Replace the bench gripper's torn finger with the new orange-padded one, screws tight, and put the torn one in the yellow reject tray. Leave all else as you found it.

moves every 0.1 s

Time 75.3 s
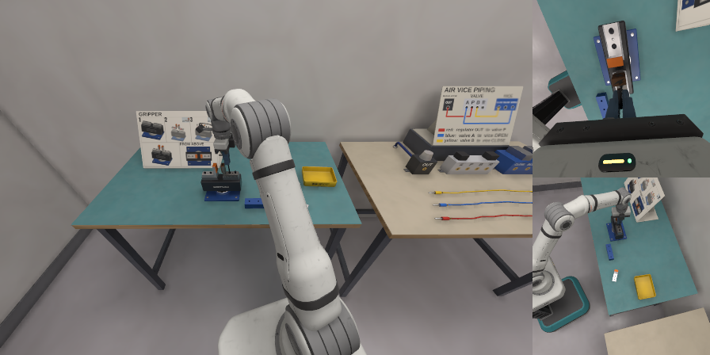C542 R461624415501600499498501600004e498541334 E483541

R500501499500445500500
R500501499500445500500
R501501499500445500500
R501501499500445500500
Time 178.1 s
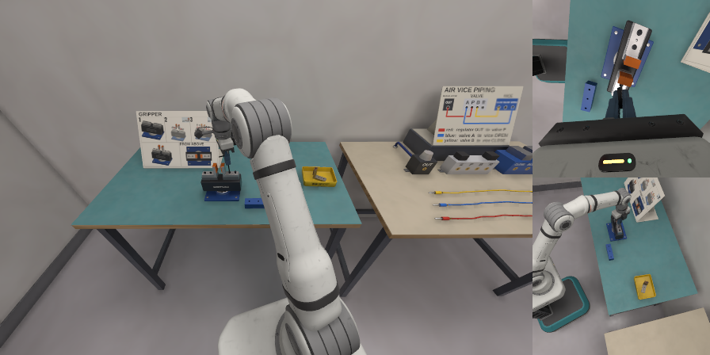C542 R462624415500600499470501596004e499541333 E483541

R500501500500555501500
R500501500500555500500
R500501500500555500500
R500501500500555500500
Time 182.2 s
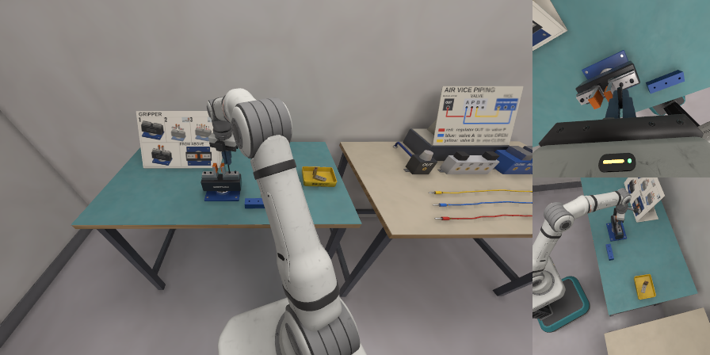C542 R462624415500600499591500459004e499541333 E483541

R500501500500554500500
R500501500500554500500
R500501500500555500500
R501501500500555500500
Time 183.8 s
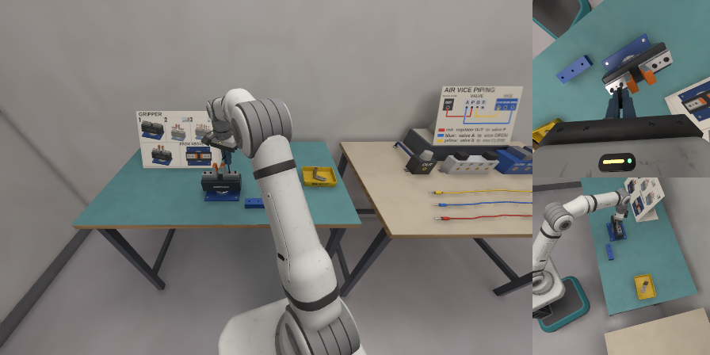C542 R462624415500600499415501553004e499541333 E483541

R500501500500555500500
R500501500500555501500
R500501500500555501500
R500501500500555500500
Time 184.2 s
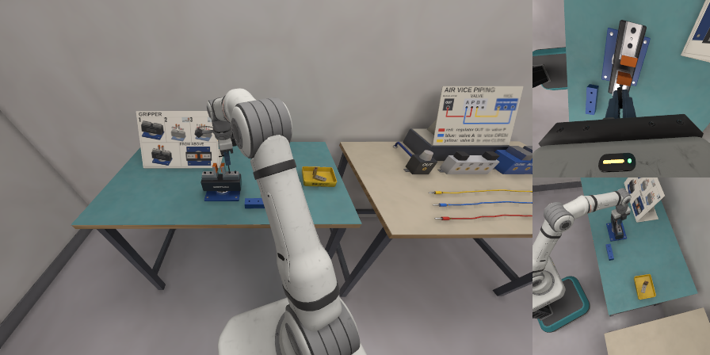C542 R462624415500600499481501598004e499541333 E483541

R500501500500554500500
R500501500500554500500
R500501500500555500500
R500500500500550500500
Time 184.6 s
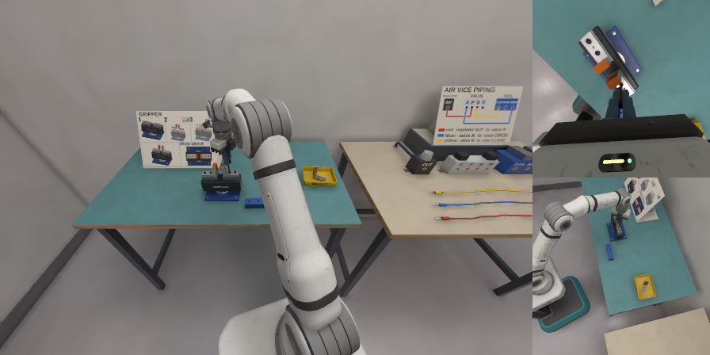C542 R462624415500600499559501581004e499541333 E483541

R500497500
R500494500500498500500
R500493499500472500500
R500497499500455500500
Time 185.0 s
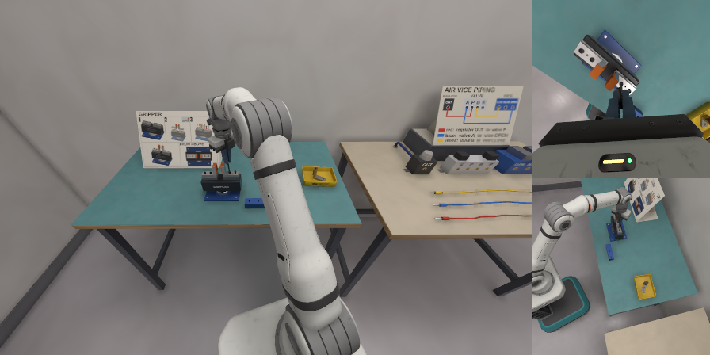C542 R462623415500600499563501578004e499541333 E483541

R500499500500448500500
R500500500500446500500
R501500499500446500500
R501500499500447500500
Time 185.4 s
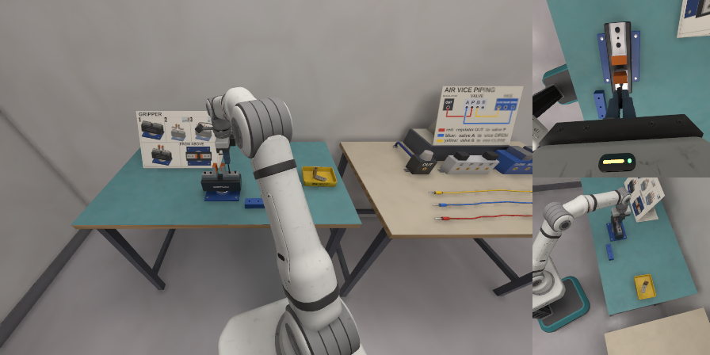C542 R462623415500600499488501599004e499540333 E483541

R500500500499447500500
R500500500499446500500
R500500500500446500500
R500499500500447500500
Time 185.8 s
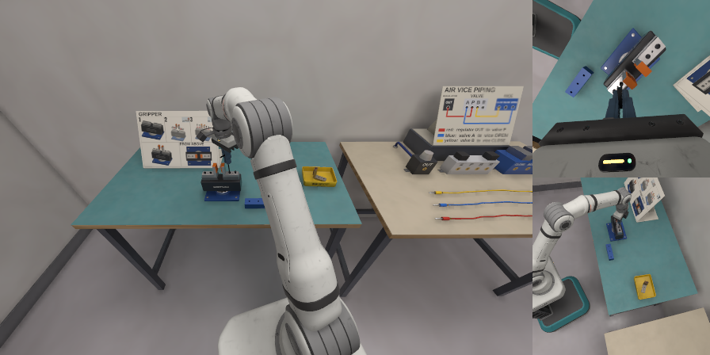C542 R462623415500600499420501560004e499540333 E483541

R500499499500447500500
R500500500500446500500
R501500500500446500500
R501500500500446500500
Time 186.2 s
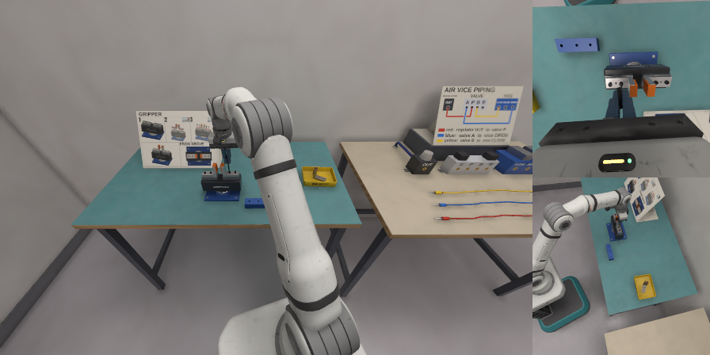C542 R462623415500600499401500484004e499540333 E483541

R500500500500446500500
R500500500500447500500
R500500500500447500500
R500500500500446500500
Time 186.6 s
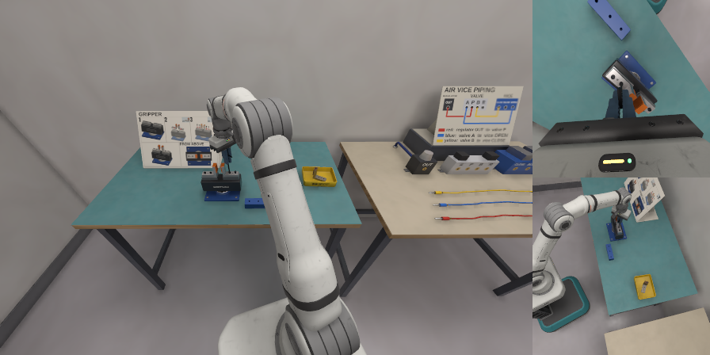C542 R462623415500600499443499418004e499541333 E483541

R500500500500446500500
R500500500500446500500
R500499500500447500500
R500499500500447500500
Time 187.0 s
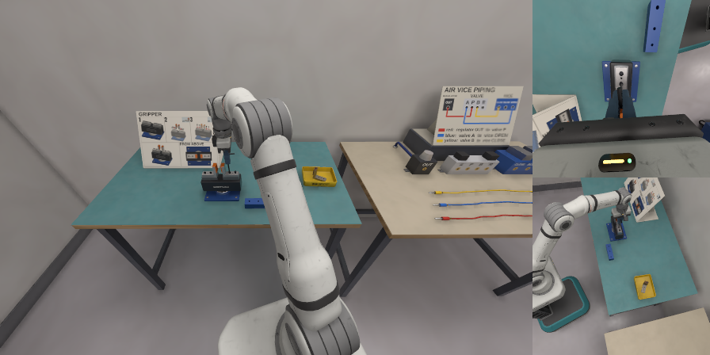C542 R462623415500600498520498402004e499541333 E483541

R500500500501446500500
R500500500501446500500
R500500500500446500500
R500500500500450500500
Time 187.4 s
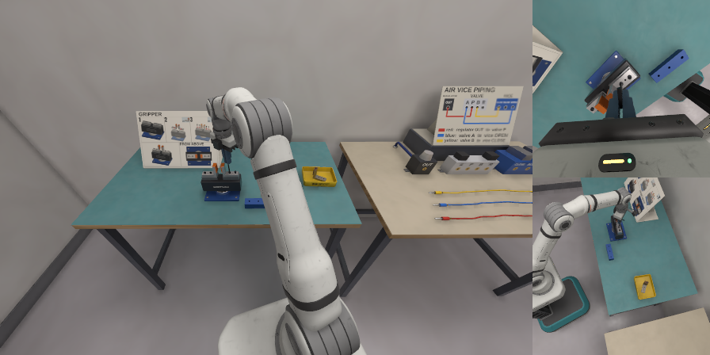C542 R462623415500600499585499447004e499541333 E483541

R500503500500469500500
R500505499500489500500
R500504499
R500502500
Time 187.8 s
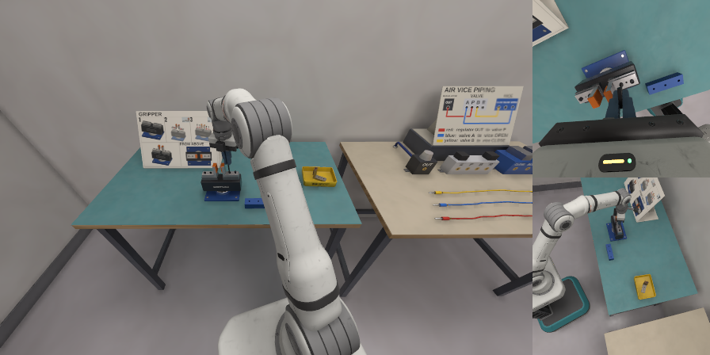C542 R462624415500600499596500472004e499541333 E483541

hold
hold
R500501500500523500500
R500501500500546500500
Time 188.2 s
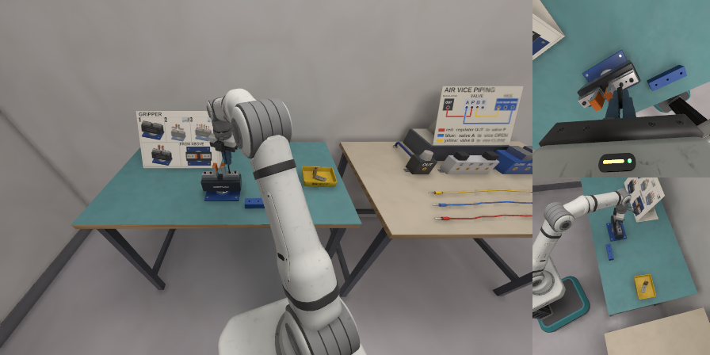C542 R462624415500600499587500451004e499541333 E483541

R500501500500554500500
R500501500500555500500
R501501500500555500500
R501501500500555500500
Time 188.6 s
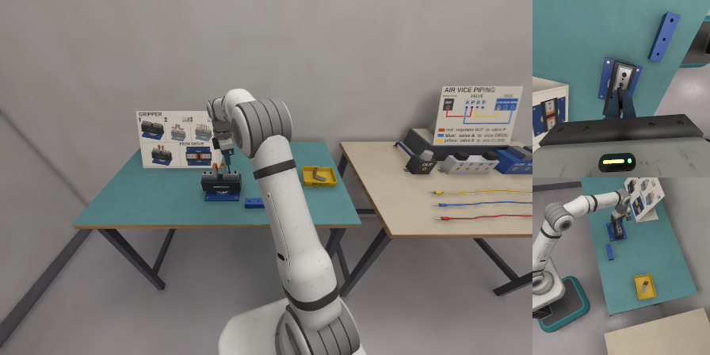C542 R462624415500600499524499403004e499541333 E483541

R500501500500556500500
R500501500500556500500
R500501500500555500500
R500501500500555500500
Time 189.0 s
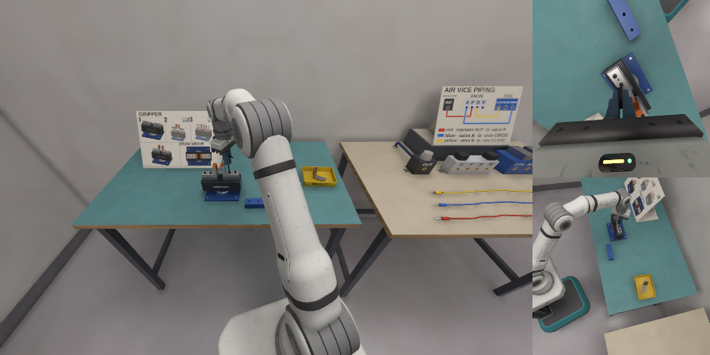C542 R462624415500600499445499417004e499541333 E483541

R500501499500555500500
R500501499500555500500
R500501500500555500500
R500501500499555500500
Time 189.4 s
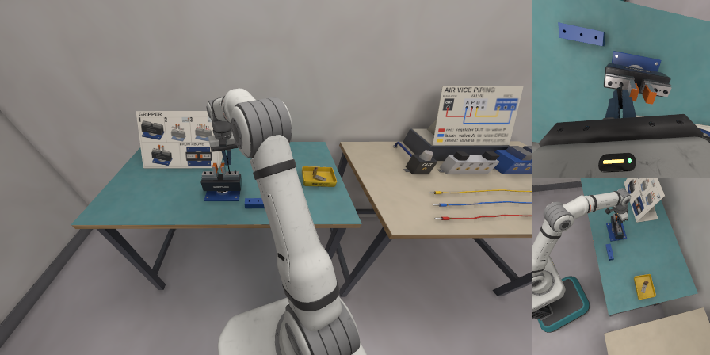C542 R462624415500600499401500484004e499541333 E483541

R500501500500555501500
R500501499500555500500
R500501499500555500500
R500501500500555500500
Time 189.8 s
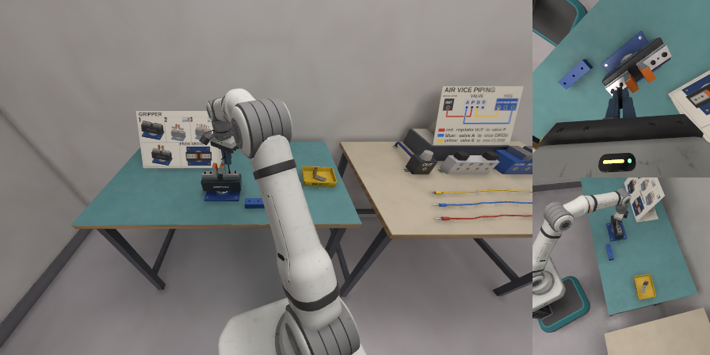C542 R462624415500600499421501561004e499541333 E483541

R500501500500555500500
R500501500500555500500
R500501500500555500500
R500501500500554500500
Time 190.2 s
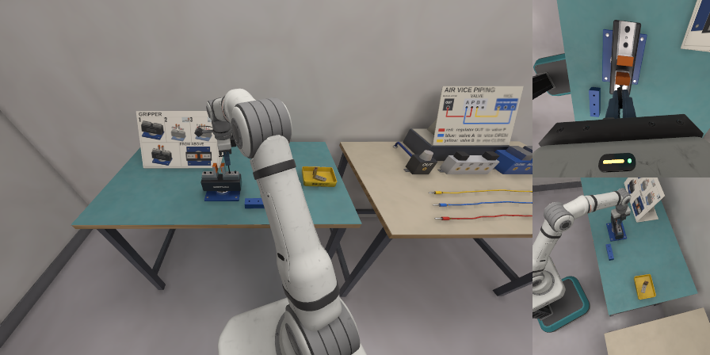C542 R462624415500600499491501600004e499541333 E483541

R500501500500554500500
R500501500500555500500
R500501500500555500500
R500500500500550500500
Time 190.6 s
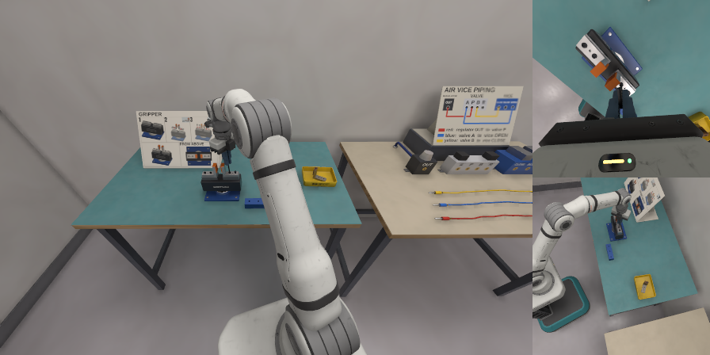C542 R462624415500600499566501575004e498541333 E483541

R500497500
R500494500500498500500
R500493499500472500500
R500497499500455501500
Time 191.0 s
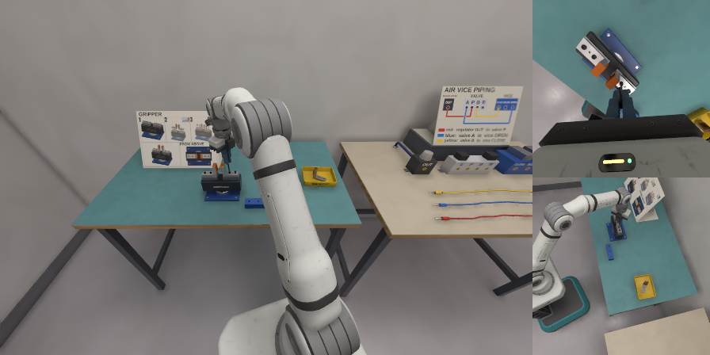C542 R462623415500600499555501583004e499541333 E483541

R500500500500447500500
R501500500500446500500
R500499499500447500500
R500499499500447500500
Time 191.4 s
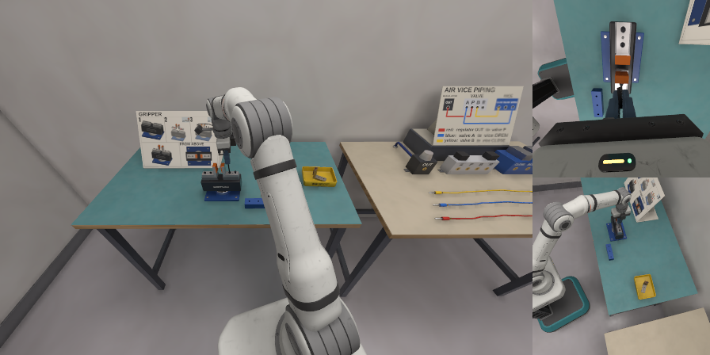C542 R462623415500600499479501598004e499540333 E483541

R500500500500446500500
R500500500500446500500
R501500500500447500500
R501500499500447500500
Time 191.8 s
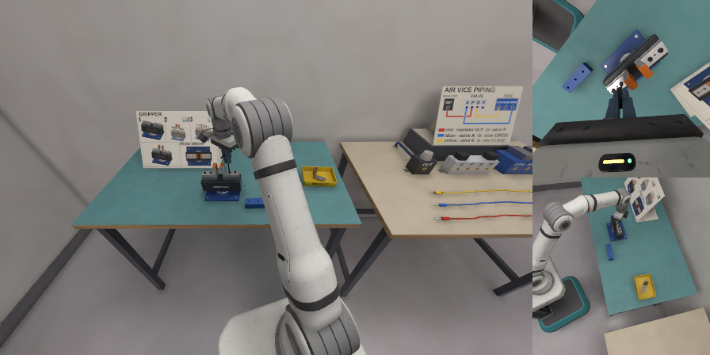C542 R462623415500600499415500552004e499540333 E483541

R500500500499446500500
R500500500500446500500
R500500500500446500500
R501499499500447500500
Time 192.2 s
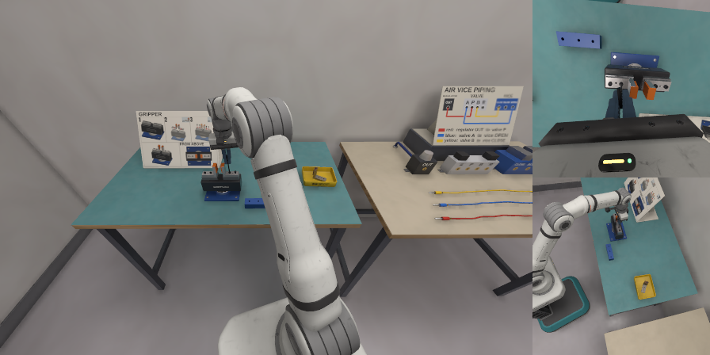C542 R462623415500600499403499474004e499540333 E483541

R500499500500447500500
R500500500500446500500
R500500500500446499500
R501500500500446500500
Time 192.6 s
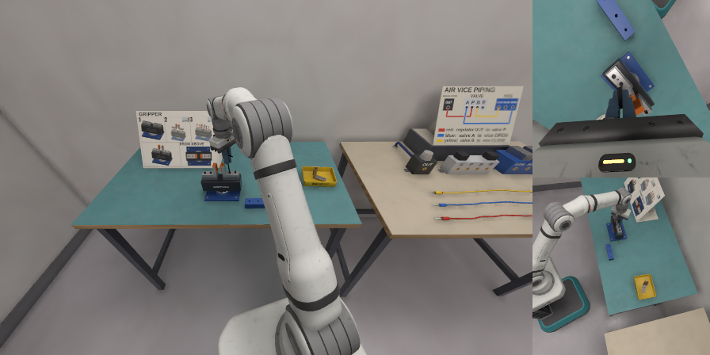C542 R462623415500600499452499412004e499541333 E483541

R500500500500447500500
R500500500500447500500
R500500500500446500500
R500500500500446500500
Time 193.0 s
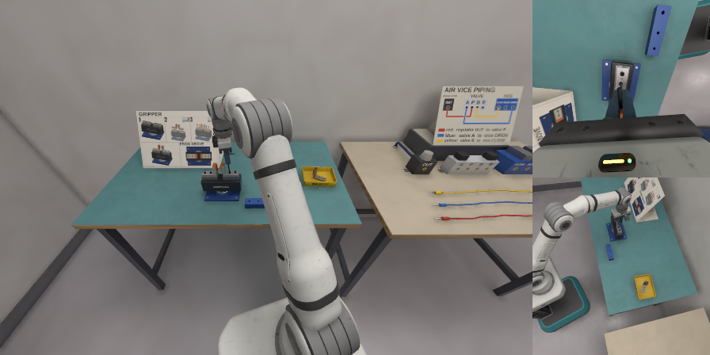C542 R462623415500600498530498404004e499541333 E483541

R500500500500447500500
R499499500500447500500
R500499500500446500500
R500500500500450501500
